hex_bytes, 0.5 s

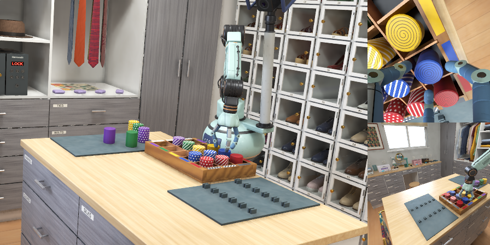R 227 504 2010, -2 100 -1, 90 1 -43, 63, tips 0 -40 147, 34 20 147, -34 20 147. Base. Camera 601, 2 20 98, 100 -10 0

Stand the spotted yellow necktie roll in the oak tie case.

99334B6B580A81691C8CF800800800800800800800800800800800800
